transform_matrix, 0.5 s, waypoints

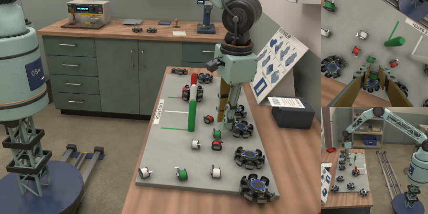R 922 -254 924, -1 10 -99, -33 94 10, 30. Base. Camera 807 -1071 1384, -10 88 -46, 99 12 1
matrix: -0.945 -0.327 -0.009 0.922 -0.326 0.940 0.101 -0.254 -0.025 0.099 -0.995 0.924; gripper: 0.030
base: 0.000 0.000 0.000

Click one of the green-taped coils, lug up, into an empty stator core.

matrix: -0.945 -0.327 0.005 0.925 -0.325 0.940 0.108 -0.251 -0.040 0.101 -0.994 0.921; gripper: 0.000
